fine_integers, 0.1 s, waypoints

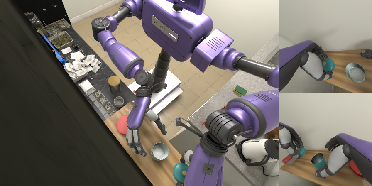R 730 510 463, 3 82 -57, 100 1 8, 136, tips 27 0 218, 37 163 220, 7 163 220, -22 164 213, -48 163 189. L 734 705 512, 0 0 -100, -80 -60 0, 81, tips 26 -28 218, 37 -136 219, 7 -136 219, -22 -129 213, -48 -133 191. Camera 911 526 1290, -34 -30 -89, -75 66 6
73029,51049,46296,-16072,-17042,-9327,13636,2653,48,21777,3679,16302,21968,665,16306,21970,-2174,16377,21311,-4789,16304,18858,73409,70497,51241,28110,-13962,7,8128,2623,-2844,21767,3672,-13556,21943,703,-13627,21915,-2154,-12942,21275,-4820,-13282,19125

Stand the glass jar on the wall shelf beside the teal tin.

72700,48325,47433,-15981,-17154,-9085,13680,2657,24,21778,3670,16359,21957,669,16355,21968,-2170,16431,21306,-4822,16502,18777,73401,70452,51269,28204,-13831,50,6724,2750,-5564,21351,3593,-11870,21728,684,-12648,21730,-2159,-12979,21275,-4813,-13314,19125
